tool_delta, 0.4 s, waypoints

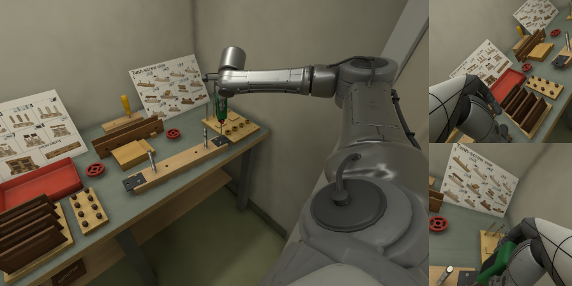R 23 428 743, 0 100 0, -15 0 99, 36, tips 14 23 134, 26 75 136, 7 76 135, -12 74 132. L -520 359 152, 0 100 0, 35 0 -94, 8, tips 17 -33 123, 18 -68 123, 6 -47 80, -11 -43 71. Base. Head -41 40. Camera 1477, 0 65 76, 100 0 0

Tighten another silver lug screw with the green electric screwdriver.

R500500508500500500486t502535489i497479493m499489496r500495499 L500501499500500500501t500500500i500500500m500500500r500500500 B500500499 E501500
